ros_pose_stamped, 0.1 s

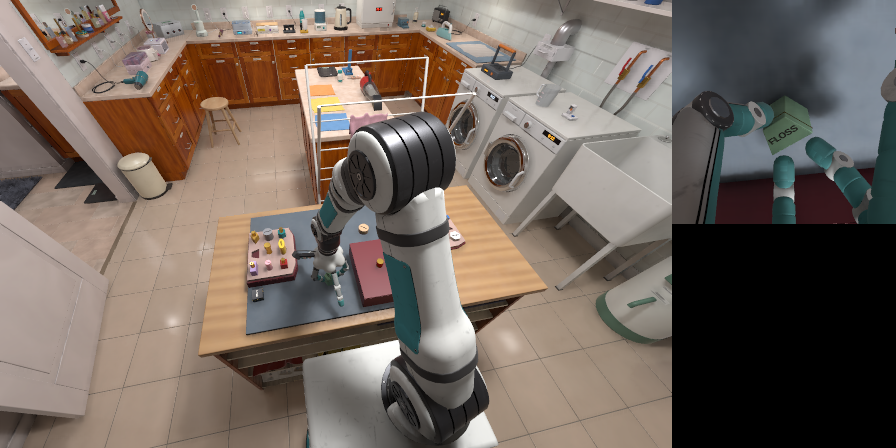R 459 111 65, -1 0 -100, 45 -89 0, 37, tips 0 -27 147, 110 -35 132, 16 21 147, -15 21 147, -113 -36 129. Base. Camera 19 173 839, 64 -13 -76, -19 -98 0
pose: {position: {x: 0.4594, y: 0.1106, z: 0.0652}, orientation: {x: 0.973, y: 0.231, z: -0.004, w: 0.001}}
gripper: {position: 0.0368}
thumb: {thumb_x: 0.0000, thumb_y: -0.0268, thumb_z: 0.1468}
index: {index_x: 0.1100, index_y: -0.0353, index_z: 0.1319}
middle: {middle_x: 0.0157, middle_y: 0.0210, middle_z: 0.1466}
ring: {ring_x: -0.0154, ring_y: 0.0211, ring_z: 0.1467}
little: {little_x: -0.1128, little_y: -0.0364, little_z: 0.1290}
base: {forward: 0.0000, left: 0.0000, turn_left: 0.000}

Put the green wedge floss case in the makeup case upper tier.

pose: {position: {x: 0.4593, y: 0.1108, z: 0.0553}, orientation: {x: 0.973, y: 0.231, z: -0.002, w: 0.001}}
gripper: {position: 0.0348}
thumb: {thumb_x: 0.0000, thumb_y: -0.0248, thumb_z: 0.1468}
index: {index_x: 0.1135, index_y: -0.0364, index_z: 0.1284}
middle: {middle_x: 0.0151, middle_y: 0.0204, middle_z: 0.1463}
ring: {ring_x: -0.0144, ring_y: 0.0201, ring_z: 0.1467}
little: {little_x: -0.1134, little_y: -0.0369, little_z: 0.1281}
base: {forward: 0.0000, left: 0.0002, turn_left: 0.000}
